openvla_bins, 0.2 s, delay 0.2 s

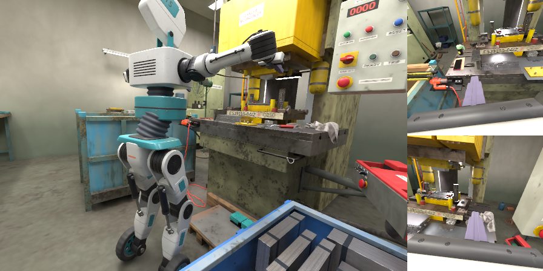R 469 -391 1027, 70 17 70, 68 17 -72, 0. L -126 -399 1490, 57 42 70, 73 14 -67, 0. Base. Camera 890, 4 -99 -16

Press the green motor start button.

146 115 98 138 146 124 0 128 128 128 128 128 128 1 128 128 128
